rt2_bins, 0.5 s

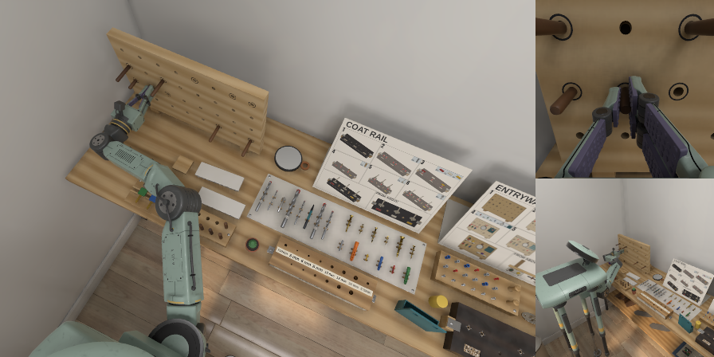R 855 525 179, 100 2 1, 2 -100 0, 9. Base. Camera 358 -109 1100, 39 12 -92, 43 -90 7

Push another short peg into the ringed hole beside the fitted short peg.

0 128 128 128 128 128 128 200 128 128 128
